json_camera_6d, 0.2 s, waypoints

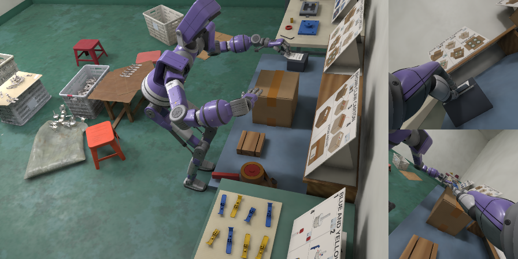R 266 -97 1660, 28 46 84, 35 -87 35, 30, tips 55 104 74, 27 143 97, 4 153 102, -17 145 98. L 604 -494 2242, 74 65 17, -51 38 77, 0, tips 15 -39 124, 21 -51 125, 4 -51 125, -13 -49 122. Base. Camera 1326, -14 -73 -67
{"right": {"position": [0.266, -0.097, 1.660], "rotation": [-0.894, -0.196, 0.403, 0.350, -0.867, 0.354], "gripper": 0.030, "thumb": [0.055, 0.104, 0.074], "index": [0.027, 0.143, 0.097], "middle": [0.004, 0.153, 0.102], "ring": [-0.017, 0.145, 0.098]}, "left": {"position": [0.604, -0.494, 2.242], "rotation": [-0.435, 0.658, -0.614, -0.510, 0.381, 0.771], "gripper": 0.000, "thumb": [0.015, -0.039, 0.124], "index": [0.021, -0.051, 0.125], "middle": [0.004, -0.051, 0.125], "ring": [-0.013, -0.049, 0.122]}, "base": [0.000, 0.000, 0.000]}

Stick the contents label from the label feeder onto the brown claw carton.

{"right": {"position": [0.266, -0.098, 1.660], "rotation": [-0.894, -0.196, 0.403, 0.350, -0.867, 0.354], "gripper": 0.030, "thumb": [0.055, 0.104, 0.075], "index": [0.027, 0.143, 0.097], "middle": [0.005, 0.153, 0.102], "ring": [-0.017, 0.145, 0.098]}, "left": {"position": [0.603, -0.494, 2.242], "rotation": [-0.433, 0.658, -0.617, -0.513, 0.383, 0.769], "gripper": 0.000, "thumb": [0.016, -0.054, 0.118], "index": [0.020, -0.043, 0.122], "middle": [0.004, -0.048, 0.123], "ring": [-0.012, -0.045, 0.120]}, "base": [0.000, 0.000, 0.000]}
